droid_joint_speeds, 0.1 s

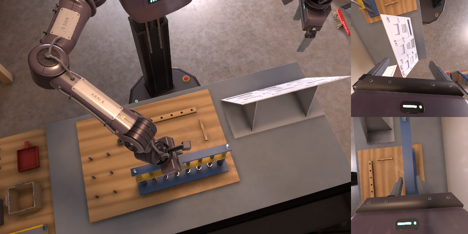R joints 98 41 -114 76 -52 26 -126, 600 -185 249, 9 41 -91, 98 -21 0, 37. L joints 156 40 -146 103 -77 43 -167, 464 299 475, 0 0 -100, -86 50 0, 110. Torso joints 865. Base. Camera 831 -284 1216, -36 15 -92, 45 89 -3

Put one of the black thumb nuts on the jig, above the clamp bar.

[0.08, 0.04, 0.02, 0.06, -0.07, 0.02, 0.02, 0.67, 0.01, 0.01, 0.00, 0.01, 0.00, 0.00, 0.00, 0.00, 0.001, 0.000, 0.000, 0.00]
